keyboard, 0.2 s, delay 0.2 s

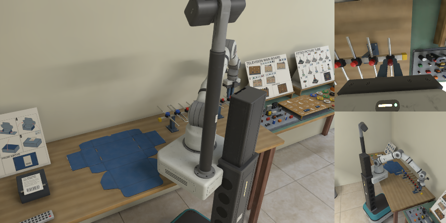R 438 868 1753, 0 100 0, 88 0 48, 15. Base. Camera 1003, 1 49 87, 100 -2 0

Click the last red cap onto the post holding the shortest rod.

> f8 x8
